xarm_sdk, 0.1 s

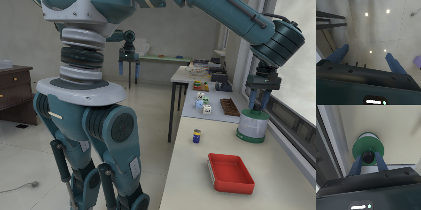R 430 -473 141, 0 0 -100, -53 85 0, 39. L 463 218 168, 0 0 -100, 0 100 0, 110. Base. Camera -394 -492 369, 82 48 -33, 52 -85 6
right.set_servo_cartesian([430.4, -472.7, 141.3, 179.7, 0.0, -148.0])
right.set_gripper_position(298)
left.set_servo_cartesian([463.4, 218.3, 168.3, -180.0, -0.1, -180.0])
left.set_gripper_position(850)
base.move(0.0, 0.0, 0.0)

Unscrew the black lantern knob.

right.set_servo_cartesian([430.5, -472.0, 141.5, 179.9, -0.2, -176.6])
base.move(0.0, -0.1, 0.0)
